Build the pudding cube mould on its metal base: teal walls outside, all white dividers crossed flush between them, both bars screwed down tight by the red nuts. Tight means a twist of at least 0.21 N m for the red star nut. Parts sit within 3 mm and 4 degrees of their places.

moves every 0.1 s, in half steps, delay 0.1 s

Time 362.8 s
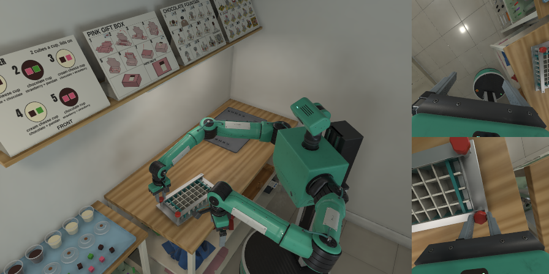C536 R448814537500600500420500440030e511741604 L521754441500600501475500597110e601712395

R500498503500604500500
R500498503500606500500
R500498503500598500500
R500498503500562500500
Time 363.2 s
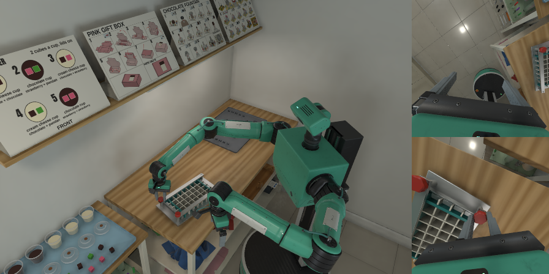C536 R448814537499600500401499515030e511739604 L521754441500600501475500597110e601712395

R500496503500522500500
hold
hold
R500496503500498500510
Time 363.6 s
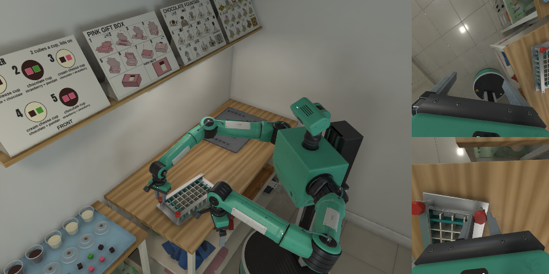C536 R448814537499600500409499543030e511739604 L521754441500600501475500597110e601712395

hold
hold
hold
R504500501500492500500
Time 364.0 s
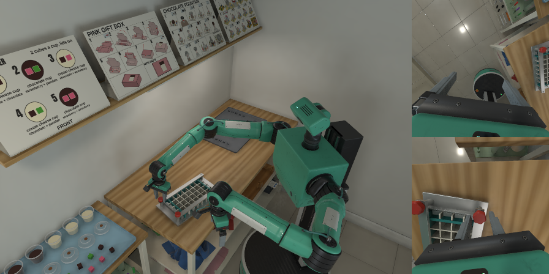C536 R448814537499600500409499542040e511739604 L521754442500600501475500597110e601712395

R504500501500456500500
R502498501500416500500
R502498501500398500500e501506493
R502498501500394500500
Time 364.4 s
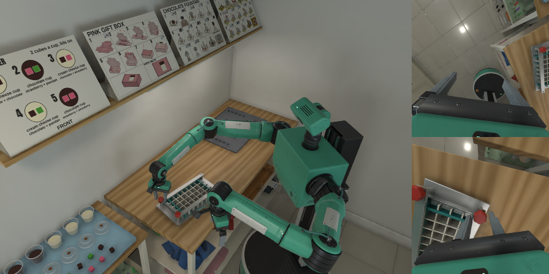C536 R448814537500600500401500510040e511740604 L521754441500600501475500597110e601712395

R502498501499394502500
R503498502499396502500
R503498502502394501500
R502498501502394501500
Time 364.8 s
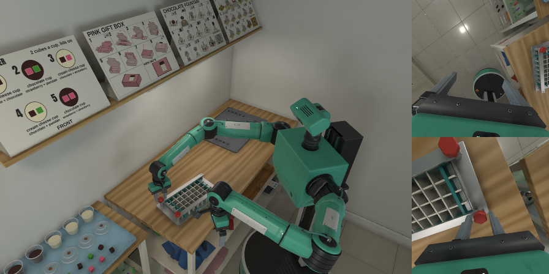C536 R448814537499600499424499435040e511741605 L521754441500600501475500597110e601713395

R502498501500396500500
R502498501500396500500
R502498501500394500500
R503498502500396500500
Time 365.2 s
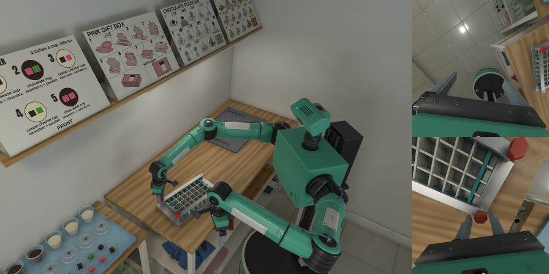C536 R448814537500600500494500400040e511742605 L521754441500600501475500597110e601713395

R503498502500396500500e501502493
R502498501499394502500
R502498501499396502500
R503500502502394501500
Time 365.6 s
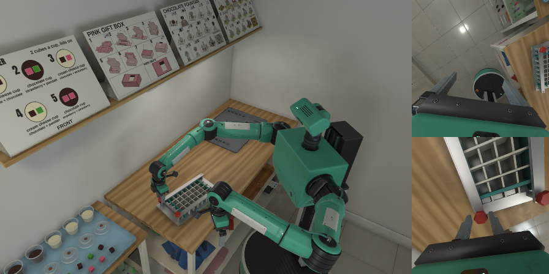C536 R448814537499600500567500426040e511743605 L521754441500600501475500597110e601713395

R502498501502396501500
R502496501500394500500
R502498501500394500500
R502498501500394500500
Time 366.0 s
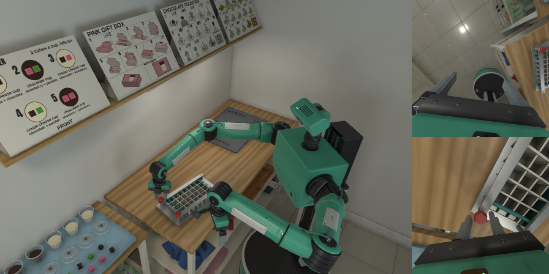C536 R448814537499600500600501498040e511744605 L521754441500600501475500597110e601713395

R502498501500394500500
R503498502500394500500
R503498502500394500500e501502496
R502498501500396500500
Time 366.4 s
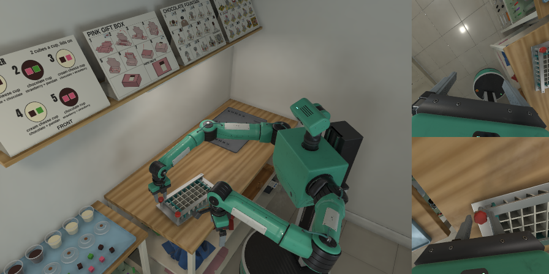C536 R448814537499600500570501571040e511745606 L521754441500600501475500597110e601713395

R502498501502396501500
R502498501502402501500
R503498502500438500500
hold
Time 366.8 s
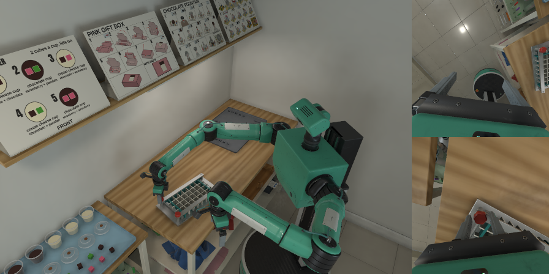C536 R448814537499600500500500600040e511745606 L521754441500600501475500597110e601713395

hold
R502498501500500500500
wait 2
R502498501500500500460
hold
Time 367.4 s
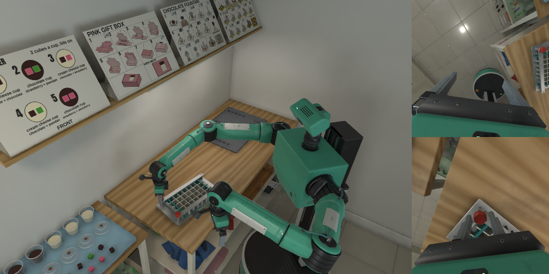C536 R448814537499600500491500600040e511746606 L521754441500600501475500597110e601713395

hold
hold
R503498502500508500500
R503498502500544500500
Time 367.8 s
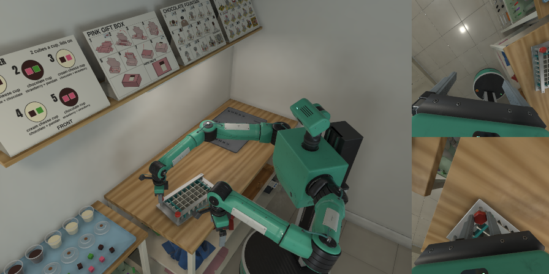C536 R448814537500600500491500600030e511746606 L521754441500600501475500597110e601713395

R503498502500582500500
R503498502500600500500
R503498502500602500500
R502498501500602500500e500494490
